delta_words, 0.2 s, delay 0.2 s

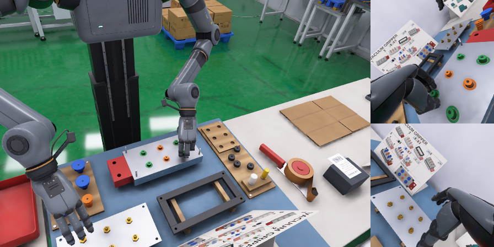R -224 628 312, 1 100 0, 67 0 -75, 96, tips 17 -13 122, 29 106 123, 6 107 125, -18 107 121. L 57 743 644, 2 100 -6, -9 6 99, 24, tips 17 -26 123, 25 -66 125, 6 -66 125, -13 -40 65. Base. Camera 821, 6 68 73, 100 -9 0

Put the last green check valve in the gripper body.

R right 0t500500500i500500500m500500500r500500500 L up 13 near 1 close 1t500499500i500500500m500500500r500500502 B500500500
